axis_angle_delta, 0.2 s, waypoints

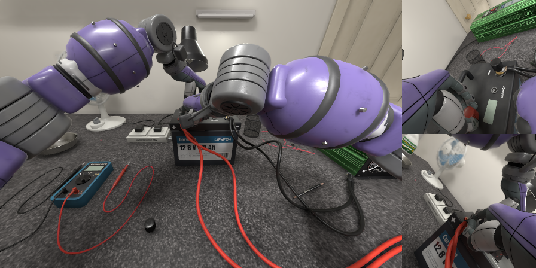R 545 16 177, 40 3 -92, 80 48 36, 0, tips 33 78 94, 28 109 122, 5 41 64, -10 37 59. L 641 19 203, 0 1 -100, -72 70 1, 13, tips 15 -33 124, 26 -60 125, 7 -62 125, -10 -42 57. Base. Head 0 29. Camera 200 0 347, 88 0 -48, 0 -100 0

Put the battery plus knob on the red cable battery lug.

right position: 0.2 -0.2 -0.8; rotation: -0.60 0.76 -0.24 2.0; thumb: 0.1 0.0 0.1; index: -0.1 -1.1 0.3; middle: 0.0 0.0 0.0; ring: 0.0 0.0 0.0
left position: -0.7 0.8 1.6; rotation: -0.58 -0.58 -0.58 0.9; gripper: 0.0; thumb: 0.4 -3.3 -1.5; index: -0.4 1.7 -0.7; middle: -0.2 1.7 -0.8; ring: 0.0 0.0 0.0
